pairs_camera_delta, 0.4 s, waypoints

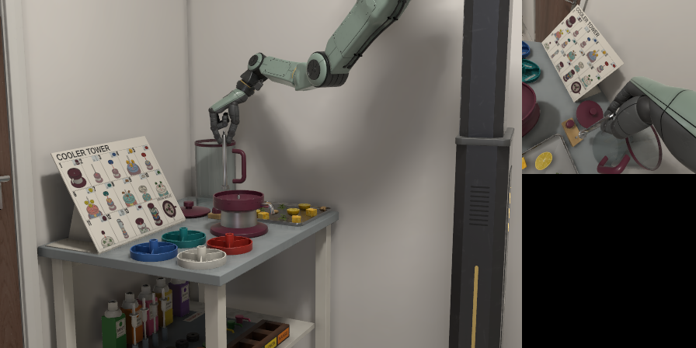R -119 -115 2372, 1 98 17, -100 1 -3, 0, tips 19 43 149, 21 70 150, 8 54 76, -14 52 68. Camera 548, -1 -98 -17

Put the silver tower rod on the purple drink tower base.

position x=+6 y=-7 z=-30 rotation rx=+0.0 ry=-3.1 rz=-0.5 grip=-1 thumb thumb_x=+4 thumb_y=+17 thumb_z=-5 index index_x=+3 index_y=-16 index_z=-6 middle middle_x=+0 middle_y=+0 middle_z=+0 ring ring_x=+0 ring_y=+0 ring_z=-1
